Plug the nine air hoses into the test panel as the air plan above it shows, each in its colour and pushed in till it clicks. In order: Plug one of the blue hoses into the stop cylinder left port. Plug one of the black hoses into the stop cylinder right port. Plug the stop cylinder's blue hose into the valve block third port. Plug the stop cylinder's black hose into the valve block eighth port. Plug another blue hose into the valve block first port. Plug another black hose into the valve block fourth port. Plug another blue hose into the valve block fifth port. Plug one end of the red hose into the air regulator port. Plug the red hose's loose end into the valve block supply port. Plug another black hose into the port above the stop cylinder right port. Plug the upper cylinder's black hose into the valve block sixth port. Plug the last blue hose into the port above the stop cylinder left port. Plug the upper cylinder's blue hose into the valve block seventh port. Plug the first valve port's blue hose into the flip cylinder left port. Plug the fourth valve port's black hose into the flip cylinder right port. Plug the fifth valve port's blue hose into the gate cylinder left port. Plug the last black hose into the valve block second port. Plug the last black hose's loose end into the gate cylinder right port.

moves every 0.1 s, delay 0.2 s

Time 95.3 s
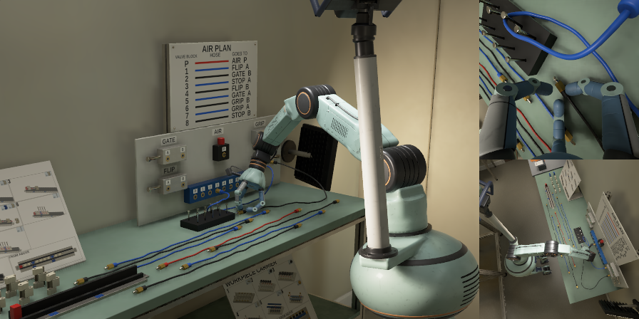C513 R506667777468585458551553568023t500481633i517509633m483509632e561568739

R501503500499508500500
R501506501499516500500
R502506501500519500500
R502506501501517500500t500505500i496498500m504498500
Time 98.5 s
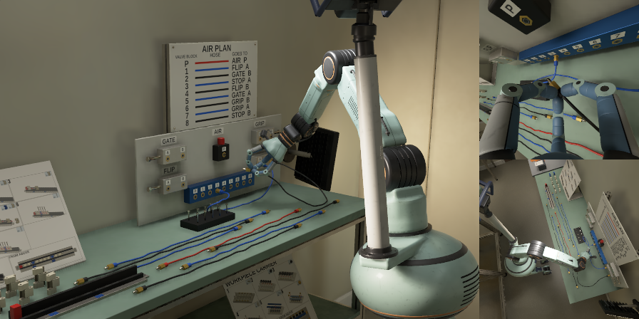C513 R514634796425566505566573517009t500488630i512505633m489505632e579540728

R514502531499523508500
R514523531497523506500
R513539530495522505500
R511546528494520503500
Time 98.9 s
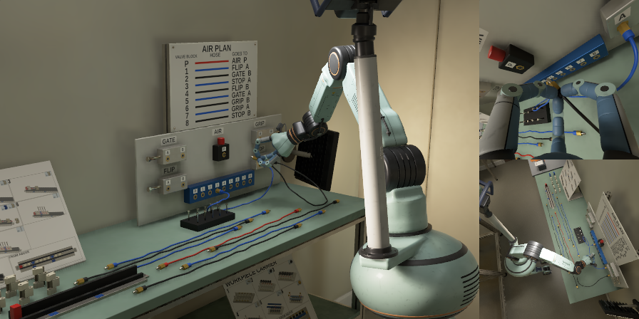C513 R520630810424557531558581495008t500489630i512505632m489505632e583537727

R508547526494518502500t500502499i485496489m514497490
R500544521496513502500
R492538516498507501500t500506497i485494490m514494491
R489525511499503500500
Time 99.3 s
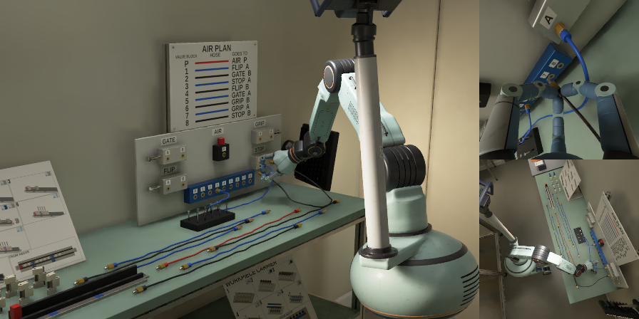C513 R525649823432557546550582473008t500489630i512505632m489505632e581547736

R490512507501502501500
R493504504
hold
hold
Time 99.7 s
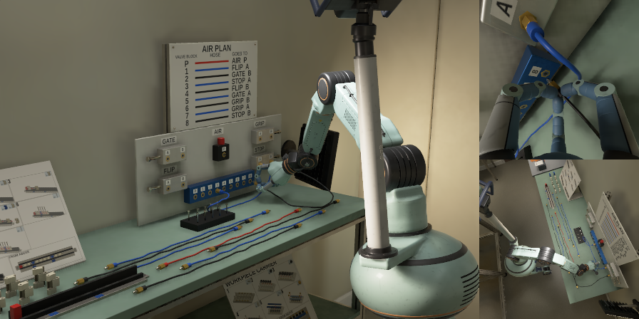C513 R521657827433556549547583470008t500489631i512505633m489504633e577557741

hold
hold
hold
hold
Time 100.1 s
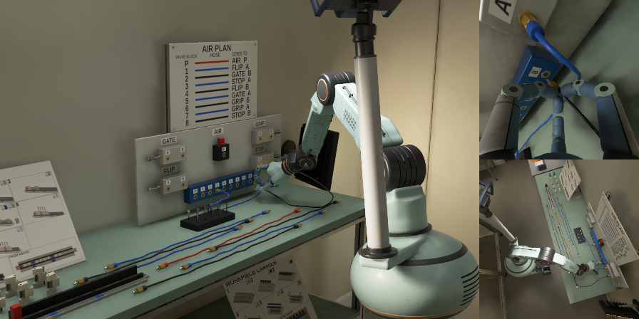C513 R520658827433556549547583470008t500489631i512505633m489505633e577558741

hold
hold
hold
R499501501499502500500
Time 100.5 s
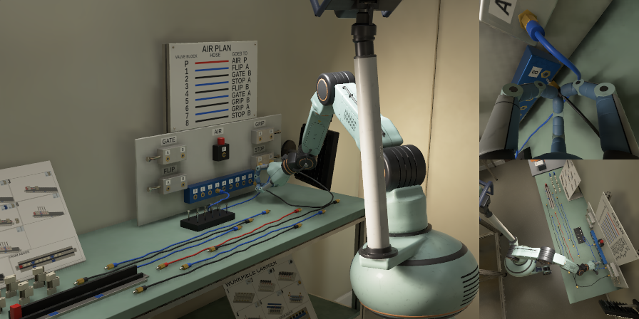C513 R520658827433556549547583470008t500489631i512505633m489505633e577558741

R498501502499504501500
R497500502499504501500
R497500502499504501500
R496500503
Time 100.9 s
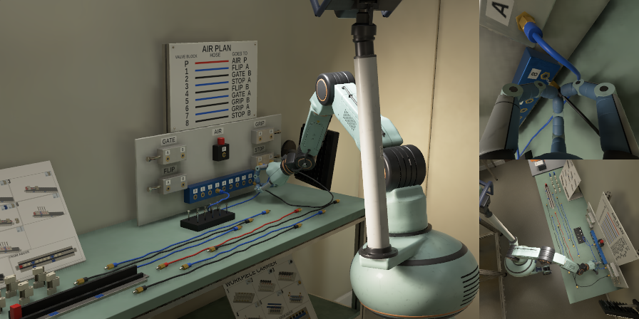C513 R520658828435556551545583467008t500489631i512505633m489505633e576558741

R495501504
R496499503
R497497502
R497495502
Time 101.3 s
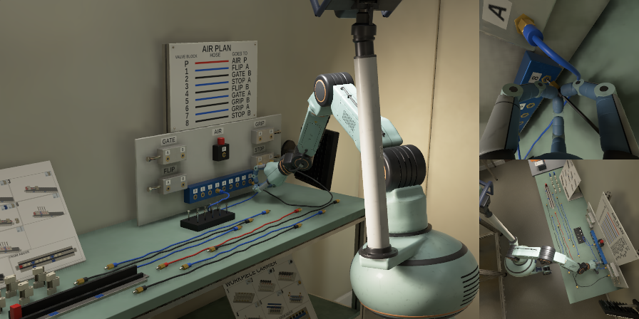C513 R518658829436556553544583466008t500489631i512505633m489505633e575559741

R497494502t500506496i484493489m515493489
R497493502
R497494502
R498496502
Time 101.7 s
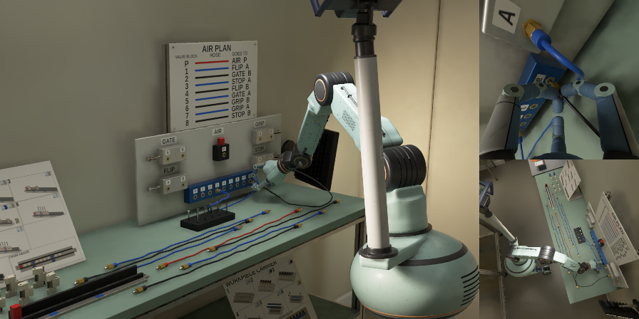C513 R518656830436556553544583465007t500491630i512505633m489504633e575558740

hold
hold
hold
hold
hold
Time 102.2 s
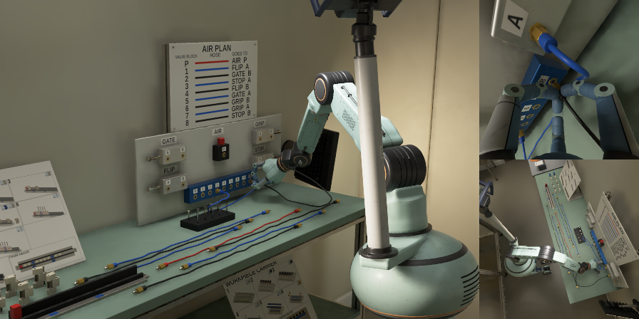C513 R517655830436556553544583465007t500491630i512505633m489504633e575557740

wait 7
R498498502t500508494i481491485m519492485
Ri480490484m520491484
R497498502
R496498504t500508494
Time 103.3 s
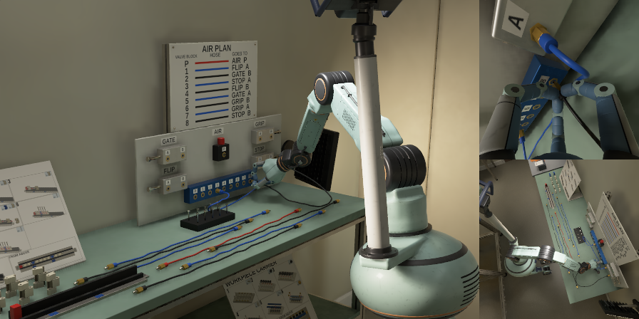C513 R517655830436556553544583465006t500491630i512505633m489504633e575557740

R493499506
R490499508
R489499509
R488498510
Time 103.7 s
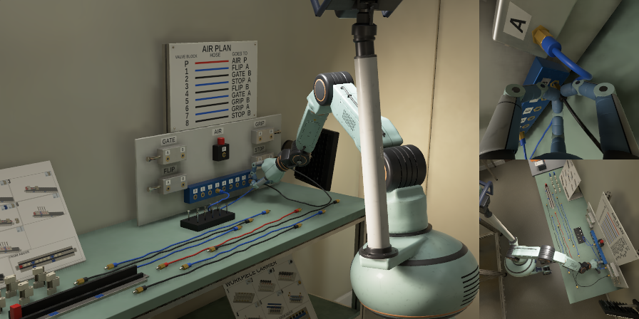C513 R516655831436556553544583465005t500493629i512505633m489504633e574558740

R489499508
R491499507
R496499503
R501499498
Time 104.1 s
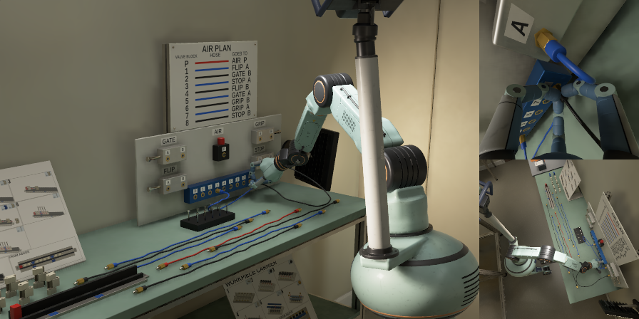C513 R515655832436556553544583465005t500494628i512506633m488505633e574559741

R502499498
hold
hold
hold
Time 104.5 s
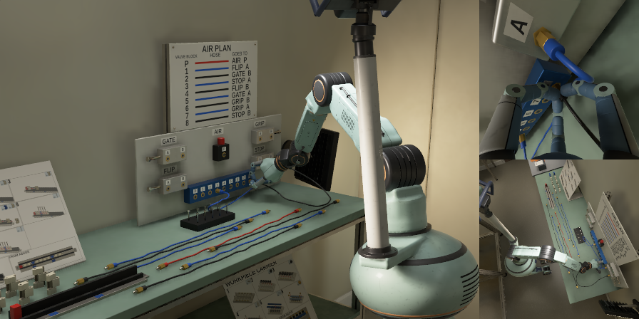C513 R515655832436556553544583465005t500493629i511504633m489504633e574558740

Rt500508495i479490483m521491483
hold
hold
hold
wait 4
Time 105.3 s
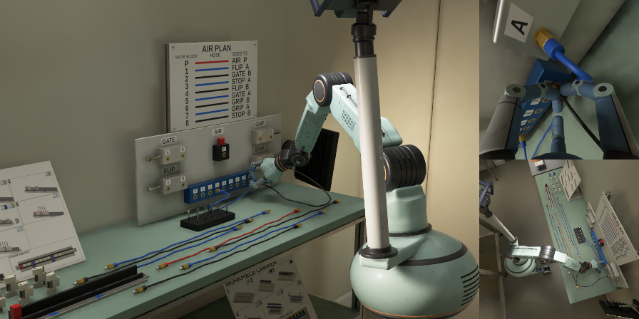C513 R516655832436556553544583465005t500493630i511504634m489504634e574558740

hold
hold
Rt500503497i485494488m514494488
Rt500494501i497501495m503501495
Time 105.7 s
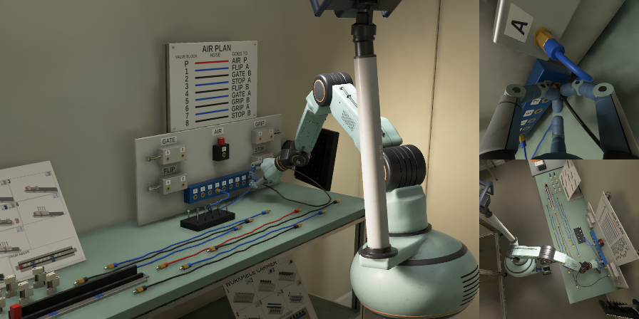C513 R516655832436556553544583465005t500493630i511504634m489504634e574558740

Rt500488503i505505498m495506498
Rt500487504i506506499m494507499
R501499499t500487504i506506500m494507500
Rt500490503i505504501m497503501
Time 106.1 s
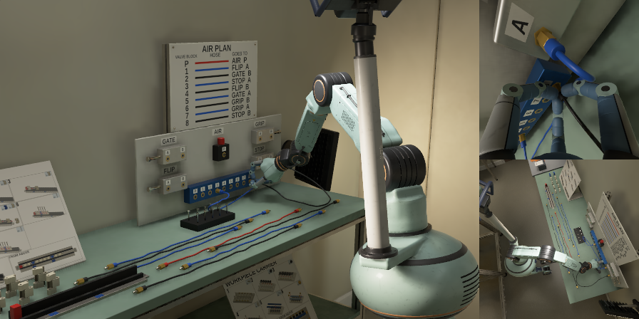C513 R516655831436556553544583466012t500488630i513507632m487506632e574558740

Rt500496501
Rm500499500
Rt500498502m501499500
R500500500498501499500i501499500
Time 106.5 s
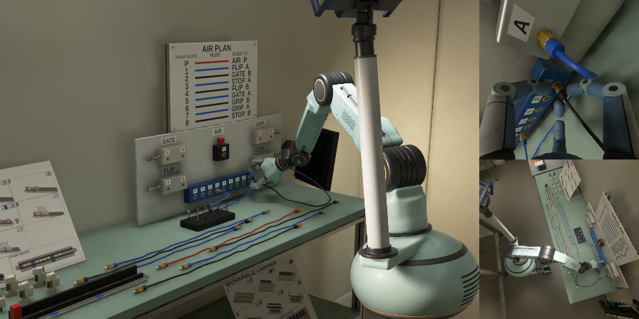C513 R516654831436555553543583466026t500479632i518512632m482511633e574558740

R503495496494508499500t500499502
R508489492490516498500i500498500
R515485484486524498500t500502500
R521484476483530498500t500502499i499499500
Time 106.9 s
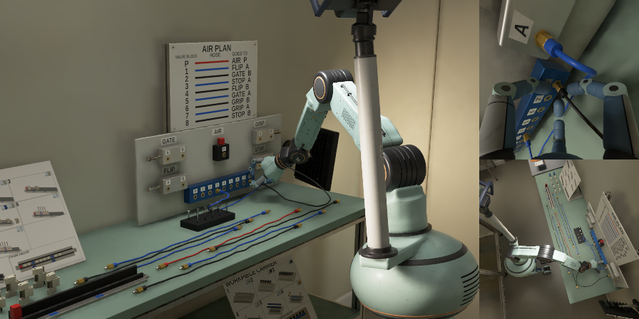C513 R517653830440559555541581458026t500478634i519511633m483510633e574556739

R527488467482532498500t500502499i498499500
R529493461482533497500
R524497461485531497500
R515499463488527497500
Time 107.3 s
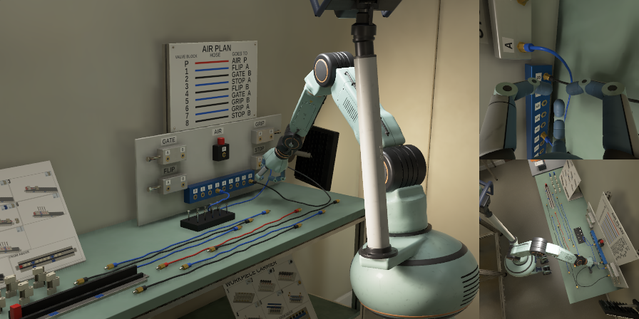C513 R528647819467574559516566427024t500480633i518510632m483510632e573542727

R505501461490527496500
R495502457491528496500
R483504455492527496500
R474505455494526496500
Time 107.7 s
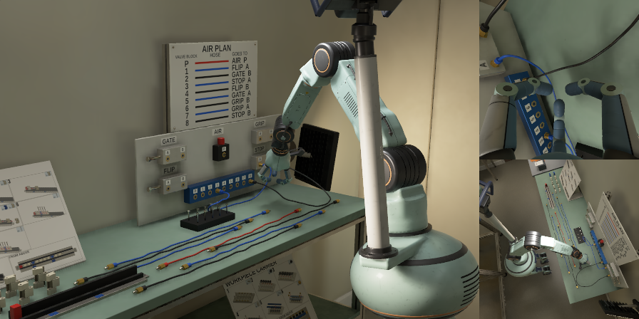C513 R533647803493584554485553416023t500480633i517509632m483510632e571534717

R469506455496525496500
R469507456497525495500
R476514459498526494500
R485520466500525492500
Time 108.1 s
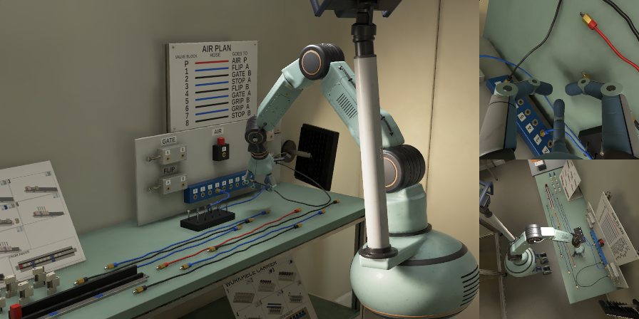C513 R523648783516587546456548424023t500480633i517509632m483510632e561535710

R495519483500518494500
R501515497500510496500
R503508502499504498500
hold
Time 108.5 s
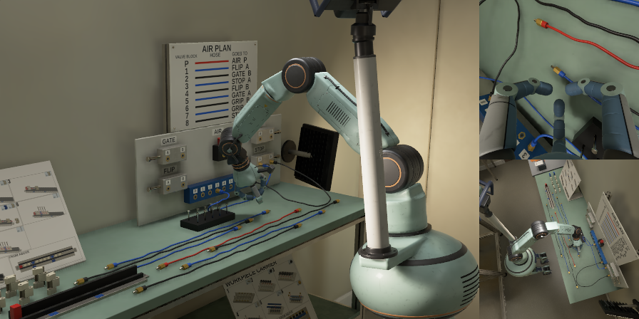C513 R518655772537585538439553441023t500480633i517509632m483510632e549545709

R500500500500500500500
hold
hold
R505508504500499500500
